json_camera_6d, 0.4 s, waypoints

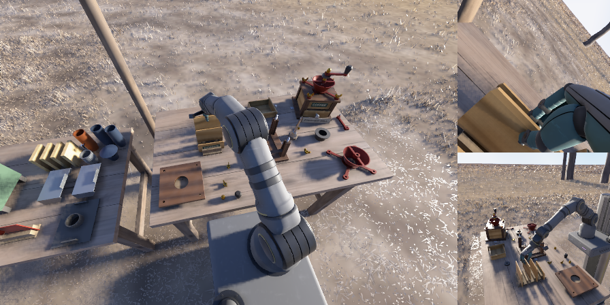R -110 -170 867, -1 54 84, -20 -83 53, 4, tips 12 31 105, 18 47 106, 4 48 106. Base. Head -11 54. Camera 1526, 0 -58 -81
{"arm": {"position": [-0.110, -0.170, 0.867], "rotation": [-0.979, 0.165, -0.122, -0.205, -0.826, 0.525], "gripper": 0.004, "thumb": [0.012, 0.031, 0.105], "index": [0.018, 0.047, 0.106], "middle": [0.004, 0.048, 0.106]}, "base": [0.000, 0.000, 0.000], "head": [-0.200, 0.948]}

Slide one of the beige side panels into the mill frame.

{"arm": {"position": [-0.101, -0.188, 0.842], "rotation": [-0.981, 0.157, -0.118, -0.196, -0.828, 0.526], "gripper": 0.001, "thumb": [0.012, 0.040, 0.103], "index": [0.018, 0.042, 0.104], "middle": [0.003, 0.044, 0.104]}, "base": [0.000, 0.000, 0.000], "head": [-0.200, 0.945]}
